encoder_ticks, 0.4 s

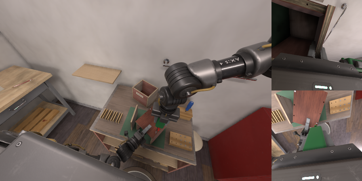R joints 109 2 -109 120 -64 7 26, 386 -25 329, 1 2 -100, 2 -100 -2, 42. L joints 6 23 -79 100 49 0 -75, 416 24 161, 87 -49 0, 0 0 100, 11. Torso joints 908. Base. Camera 125 25 805, 66 21 -72, 30 -95 0
3290,2066,807,3413,1318,2123,2344,42,2116,2306,1151,3182,2609,2046,1198,11,908,0,0,2048

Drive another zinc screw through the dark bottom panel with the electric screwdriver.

3282,2061,799,3403,1316,2122,2338,32,2117,2305,1152,3177,2609,2051,1201,0,907,0,0,2048
